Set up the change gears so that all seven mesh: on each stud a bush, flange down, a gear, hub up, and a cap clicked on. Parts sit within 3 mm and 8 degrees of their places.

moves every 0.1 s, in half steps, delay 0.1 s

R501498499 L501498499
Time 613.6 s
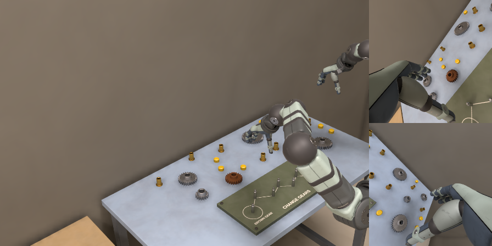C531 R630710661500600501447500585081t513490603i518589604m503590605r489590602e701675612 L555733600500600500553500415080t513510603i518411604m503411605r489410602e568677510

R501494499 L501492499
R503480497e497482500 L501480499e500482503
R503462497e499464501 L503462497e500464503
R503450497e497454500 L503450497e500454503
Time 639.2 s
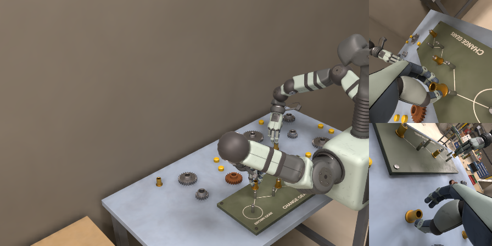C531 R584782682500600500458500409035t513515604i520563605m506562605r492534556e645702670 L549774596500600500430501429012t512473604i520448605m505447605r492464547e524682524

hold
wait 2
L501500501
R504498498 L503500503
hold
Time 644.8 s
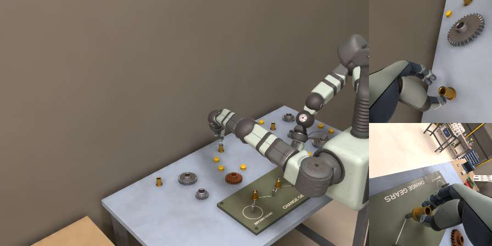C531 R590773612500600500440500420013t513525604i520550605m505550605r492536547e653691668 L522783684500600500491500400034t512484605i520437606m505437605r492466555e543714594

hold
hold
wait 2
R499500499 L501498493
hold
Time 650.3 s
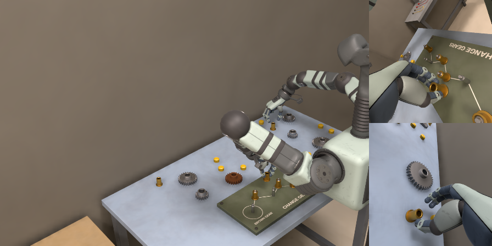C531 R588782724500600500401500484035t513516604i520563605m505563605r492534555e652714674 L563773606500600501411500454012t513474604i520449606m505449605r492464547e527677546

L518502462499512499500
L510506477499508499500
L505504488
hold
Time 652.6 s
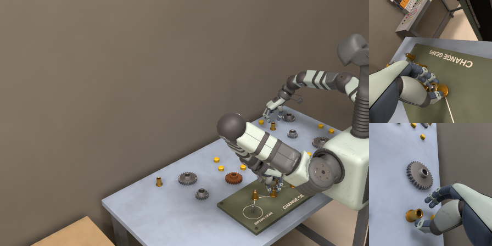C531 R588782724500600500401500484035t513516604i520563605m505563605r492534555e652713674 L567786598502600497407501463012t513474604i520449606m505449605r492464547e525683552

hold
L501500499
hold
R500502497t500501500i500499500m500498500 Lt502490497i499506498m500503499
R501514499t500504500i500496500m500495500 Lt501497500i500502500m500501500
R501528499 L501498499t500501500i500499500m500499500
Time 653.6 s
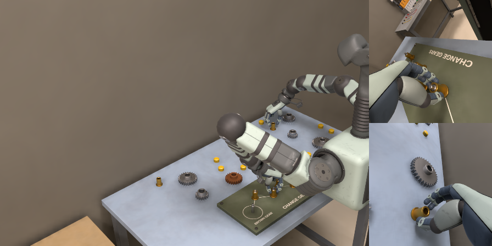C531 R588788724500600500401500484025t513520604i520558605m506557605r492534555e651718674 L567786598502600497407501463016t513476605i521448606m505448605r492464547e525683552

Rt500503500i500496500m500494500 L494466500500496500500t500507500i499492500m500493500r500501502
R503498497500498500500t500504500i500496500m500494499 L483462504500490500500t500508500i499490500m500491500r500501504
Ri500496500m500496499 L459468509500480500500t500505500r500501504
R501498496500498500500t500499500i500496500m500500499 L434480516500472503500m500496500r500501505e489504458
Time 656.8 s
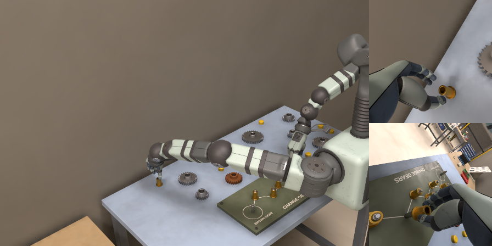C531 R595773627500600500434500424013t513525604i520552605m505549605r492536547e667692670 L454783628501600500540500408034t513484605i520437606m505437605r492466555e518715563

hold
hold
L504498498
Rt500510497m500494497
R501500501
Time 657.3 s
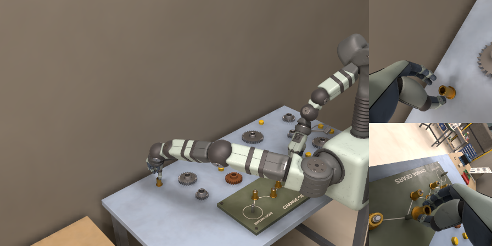C531 R595773626500600500435500424013t513525604i520552605m505549605r492536547e666692670 L454783628501600500539500408034t513484605i520437606m505437605r492466555e518714563

L507496498
hold
R503500500
hold
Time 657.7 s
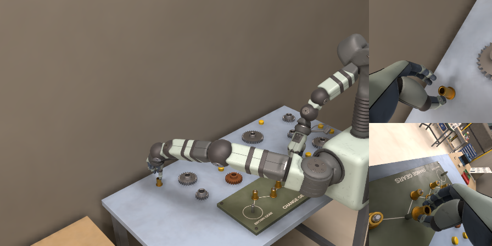C531 R595774626500600500435500424013t513525604i520552605m505549605r492536547e666692670 L455783628501600500539500408034t513484605i520437606m505437605r492466555e518714562

hold
R501504499500500503500
R500510500500500506500
R501516499500500506500
R501520499
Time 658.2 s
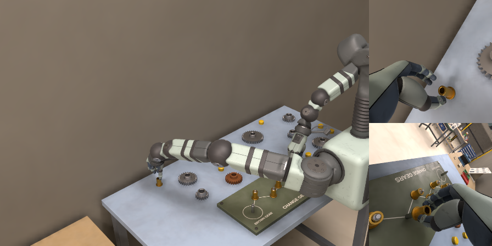C531 R595775627499600500435499424013t513525604i520552605m505549605r492536547e666693671 L455783628501600500539500408034t513484605i520437606m505437605r492466555e518714562

R501526499
R503530500
R503530500
R501528499
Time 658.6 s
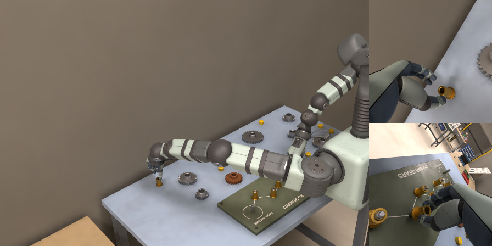C531 R595780627497600500435498424013t513525604i520552605m505549605r492536547e665696672 L455783628501600500539500408034t513484605i520437606m505437605r492466555e518714562

R503522500
R504514498
R503506500t499510497
hold
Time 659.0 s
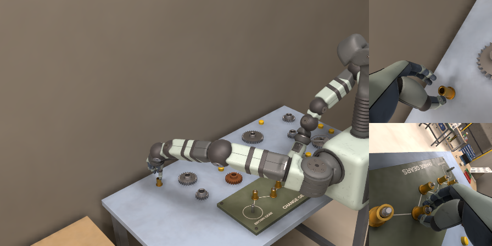C531 R595785627497600500435498424013t513525604i520552605m505549605r492536547e663699673 L455783628501600500539500408034t513484605i520437606m505437605r492466555e518714562

hold
Rt500505499i500497500m500497499 L503514497t500495500i500505500m500503500
Rt501500500i500499500m500499500 L503530497t500494500i500507500m500505500
R501498499t501499500i500501500m500501500 L504532498t500494500
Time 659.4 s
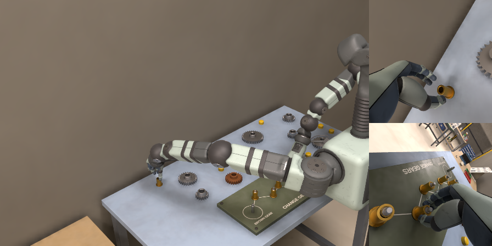C531 R595785627497600500435498424013t512525604i520552605m505549605r492536547e663699673 L454785628501600500539500408030t513482605i520439606m505439605r492466555e518715562

R501496499 L504522498t500494500i500507500m500505500
R504488498t500499500i500501500m500501500e506498500 L504514498t500495500i500507500m500505500
R503478500t500499500i500501500m500502500e510494498 L504504498t500495500i500507500m500505500
R505466507t500495500i500505500m500506500e515486495 Lt500495500i500506499m500505500
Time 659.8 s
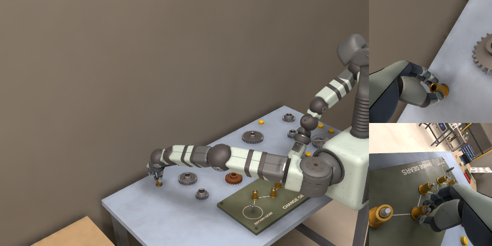C531 R595784627497600500435498424016t513523604i520553605m505550605r492536547e663699673 L454790628501600500539500408017t513476605i520447606m505445605r492466555e518719563

R505460518t500492500i500509500m500513499r500499504e522478493 L504498498500502503500t500500499i500502499m500505500
R509468543500498500500t500490500i500511500m500514500r500498505e531486495 Lm500505500
R514482569t500490500i500511500m500512500r500498507e537498498 L504500498500504500500t501494499i499504499m500501500
R518492591500498500500t500494500i500507500e535504499 L504498498t501488498i499506499m500501499r500500499
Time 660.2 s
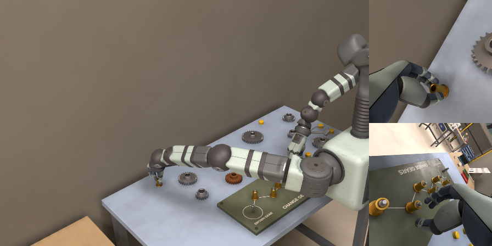C531 R596777633497600500435499424036t512515604i520563605m505563605r492534551e669695672 L454790628500600500538500408015t512477605i520449606m505449606r492466555e518719563

R520498601501498499500r500500503e527504500 L504496498500502500500t501486497m500501498r500500497
R521502605501498499500i500501500 L504488498500502500500t501488497i499506498m500503498
R520506604500498497500r500500501 L505480497500502500500t501490497i499508497
R520506604501496499500r500500501 L514470491500508500500r500500498
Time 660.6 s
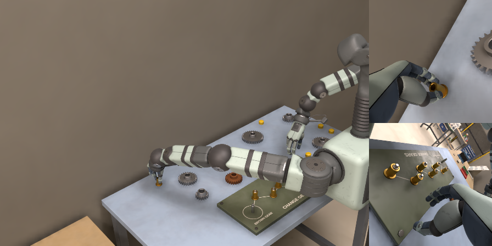C531 R600777654498600500436499423045t512511604i520568605m505568605r492534555e675696672 L455789628500600500536500407012t512474605i520449606m505448605r492466553e518719563

R520504604 L527466481500516500500i499507498r500500498
R521504602501498499500 L545466471500522500500
R521506602 L562470461500526500500t502489497m500505498r500500498
R520506601500498500500 L577476453500532500500t502488497i498508498r500500498e493444432
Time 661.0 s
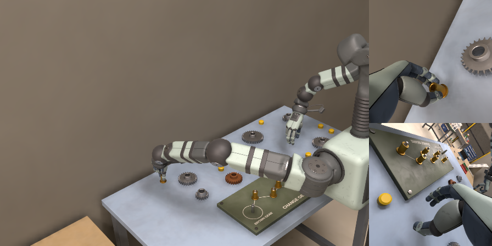C531 R603778676499600500438499422045t512510604i520568605m505568605r492534555e674696672 L461783624500600500525500403012t512474605i521449606m505448605r492466551e516710557

R518506597500496500500 L586480448500536500500t502487496i498508497r500500498
R518508588501496499500 L592484445500540500500i498509497m500506498r500499498
R514508577 L593486444500540500500
R512510562 L593488444500540500500t503487496
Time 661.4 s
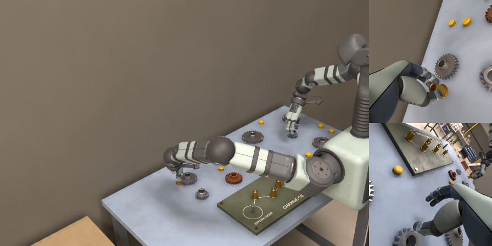C531 R606780696499600500440499420045t512510604i520568605m505568605r492534555e665699673 L479780614500600500499500400012t512474605i521450606m505448605r492466548e516698542

R511512548501498499500 L593488444500540500500r500499499
R509512532 L593488444499540499500
R505512518 L592488443499540499500
L592488443499540499500e516478458
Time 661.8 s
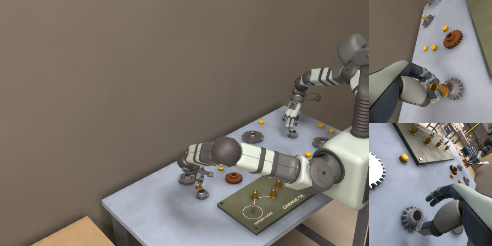C531 R608782706500600500440500420045t512510604i520568605m505568605r492534555e658704674 L498777603500600500471500404012t513474605i521450606m506449605r492465547e519690530

R503502500 L590488444499540499500e516482461
L593490444499540499500
L592490443500538500500
L590490444500538500500
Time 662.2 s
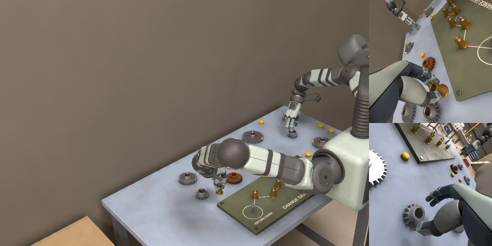C531 R608783706500600500440500420045t512510604i520568605m505568605r492534555e657706674 L518775592500600500445500416012t513474605i521450606m506449605r492465547e523685520

L588490447499538499500
L581492452497536500500
L571494456499530501500
L560496463500524500500
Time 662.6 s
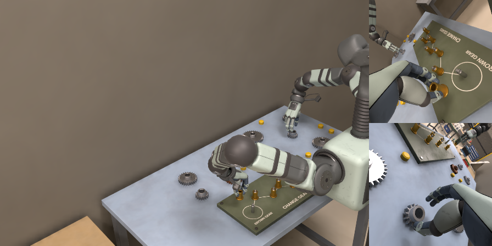C531 R608783706500600500440500420045t512510604i520568605m505568605r492534555e657706674 L535774582500600500425500434012t513474605i521450606m506449605r492465547e528680515

L548498470499520499500e505494494
L533502478499516499500
L520504486500510500500
L512504492
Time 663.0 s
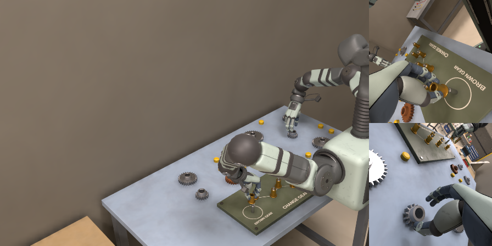C531 R608783706500600500440500420045t512510604i520568605m505568605r492534555e657706674 L544774577500600500417500444012t513474605i521450606m506449605r492465547e530678513

hold
hold
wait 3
L499500499
hold
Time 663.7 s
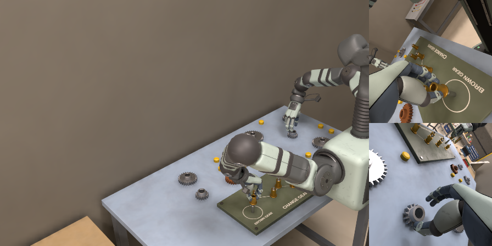C531 R608783706500600500440500420045t512510604i520568605m505568605r492534555e657706674 L545774576500600500417500445012t513474605i521450606m506449605r492465547e530678513

hold
hold
L501504501496500496500
L501508501493500493500
L500514500494500495500
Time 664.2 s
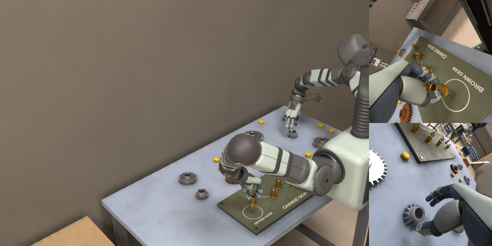C531 R608783706500600500440500420045t512510604i520568605m505568605r492534555e657706674 L545775576501600499417500445012t513474605i521450606m506449605r492465547e529678514

L501518499
L501526499
L501530499
L501530499
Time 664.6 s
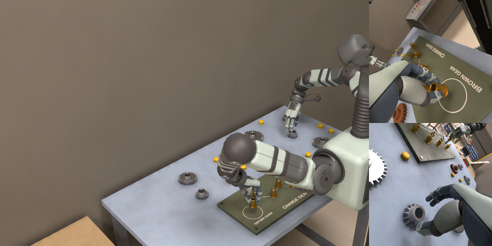C531 R608783706500600500440500420045t512510604i520568605m505568605r492534555e657706674 L545779577503600496417501445012t513474605i521450606m506449605r492465547e527680518

L501528499
L501522499
L501514499
L501506499
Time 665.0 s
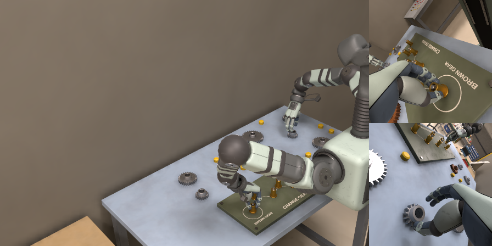C531 R608783706500600500440500420045t512510604i520568605m505568605r492534555e657706674 L545785576503600496417501445012t513474605i521450606m506449605r492465547e524683521

hold
hold
R501514499t500504500i500496500m501497500 Lt501493499i499504499m500503499
R501526499t500505500i500495500m501495500 L501498499t500499500i500501500m500501500
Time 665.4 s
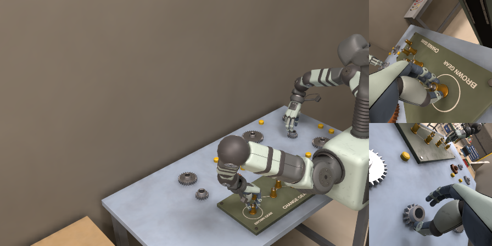C531 R608783706500600500440500420045t512510604i520568605m505568605r492534555e657706674 L545786576503600496417501445012t513474605i521450606m506449605r492465547e523684521

R501528499t500505500i500495500 L501496499t500501500i500499500m500499500
R501520499t500504500i500495500m500495500 L501494499
R501512499t500504500i500495500m500495500 L501488499t500500499i500499500m500499500
R503506497t500504500i500495500m500495500 L501480499t500501500i500499500m500498500
